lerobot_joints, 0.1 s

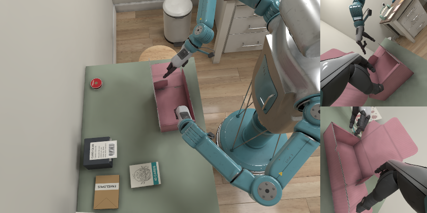R joints 113 47 -112 124 41 -54 58, 527 -136 116, 27 -10 -96, 80 58 16, 71, tips 16 -13 123, 15 104 124, 6 43 74. L joints 79 47 -70 101 100 -51 -46, 532 109 105, 23 -19 -96, -7 98 -21, 27, tips 15 -17 125, 15 -75 125, 6 -43 75. Torso joints 246. Base. Camera 603 563 1143, 0 -45 -89, -100 8 -4
{"right_j1.pos": 112.8, "right_j2.pos": 47.1, "right_j3.pos": -111.7, "right_j4.pos": 124.5, "right_j5.pos": 41.3, "right_j6.pos": -53.7, "right_j7.pos": 58.4, "right_grip.pos": 74, "right_thumb_x.pos": 16.0, "right_thumb_y.pos": -12.8, "right_thumb_z.pos": 122.9, "right_index_x.pos": 15.0, "right_index_y.pos": 103.6, "right_index_z.pos": 124.4, "right_middle_x.pos": 6.1, "right_middle_y.pos": 43.3, "right_middle_z.pos": 74.4, "left_j1.pos": 78.7, "left_j2.pos": 47.4, "left_j3.pos": -70.0, "left_j4.pos": 100.7, "left_j5.pos": 99.5, "left_j6.pos": -50.6, "left_j7.pos": -46.2, "left_grip.pos": 28, "left_thumb_x.pos": 14.9, "left_thumb_y.pos": -17.4, "left_thumb_z.pos": 124.7, "left_index_x.pos": 15.5, "left_index_y.pos": -75.5, "left_index_z.pos": 125.3, "left_middle_x.pos": 6.3, "left_middle_y.pos": -43.4, "left_middle_z.pos": 74.6, "t1.pos": 245.9, "forward.pos": 0.0, "left.pos": 0.0, "turn_left.pos": 0.0}

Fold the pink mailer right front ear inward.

{"right_j1.pos": 111.3, "right_j2.pos": 52.0, "right_j3.pos": -111.3, "right_j4.pos": 127.3, "right_j5.pos": 38.1, "right_j6.pos": -50.2, "right_j7.pos": 59.1, "right_grip.pos": 69, "right_thumb_x.pos": 15.0, "right_thumb_y.pos": -8.8, "right_thumb_z.pos": 123.9, "right_index_x.pos": 15.0, "right_index_y.pos": 99.6, "right_index_z.pos": 125.4, "right_middle_x.pos": 6.2, "right_middle_y.pos": 43.1, "right_middle_z.pos": 73.9, "left_j1.pos": 81.7, "left_j2.pos": 42.7, "left_j3.pos": -72.0, "left_j4.pos": 97.7, "left_j5.pos": 96.7, "left_j6.pos": -53.4, "left_j7.pos": -42.1, "left_grip.pos": 31, "left_thumb_x.pos": 14.9, "left_thumb_y.pos": -14.4, "left_thumb_z.pos": 124.7, "left_index_x.pos": 15.5, "left_index_y.pos": -78.5, "left_index_z.pos": 125.3, "left_middle_x.pos": 6.3, "left_middle_y.pos": -43.5, "left_middle_z.pos": 74.8, "t1.pos": 245.8, "forward.pos": 0.0, "left.pos": 0.0, "turn_left.pos": 0.0}
